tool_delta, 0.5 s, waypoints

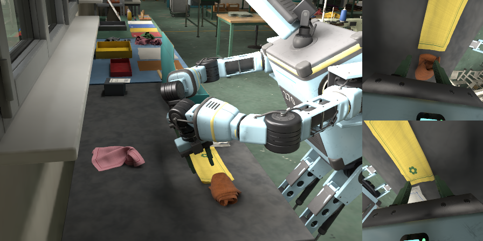R 47 636 1306, 34 94 2, -94 34 7, 60. L 81 627 1078, 32 94 9, 91 -33 23, 55. Base. Camera 710, 1 40 92, 100 -2 0

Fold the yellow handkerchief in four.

R533470500488513562500 L463507470517511481500 B500500500
